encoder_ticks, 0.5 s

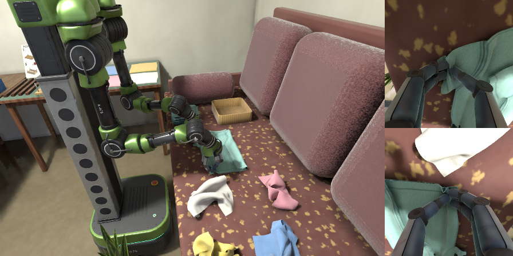R joints 11 -6 112 13 -68 160, 482 -274 718, 0 0 -100, -99 -15 0, 0, tips 0 -8 146, 12 8 146, -12 8 147. L joints -43 1 105 -27 -76 -136, 431 -41 718, 0 -1 -100, 100 1 0, 4, tips 0 11 145, 12 -9 146, -12 -10 146. Torso joints 519. Base. Camera 322 -1043 1454, 9 83 -55, 99 -14 -5
2171,1980,3321,2200,1271,3865,0,0,-8,146,12,8,146,-12,8,147,1558,2057,3239,1739,1188,496,4,0,11,145,12,-9,146,-12,-10,146,519,0,0,2048

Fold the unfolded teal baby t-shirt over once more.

2170,1984,3315,2199,1274,3866,0,0,2,143,12,1,145,-12,0,145,1562,2060,3232,1741,1193,493,0,0,3,146,12,-1,147,-12,-1,147,518,0,0,2048
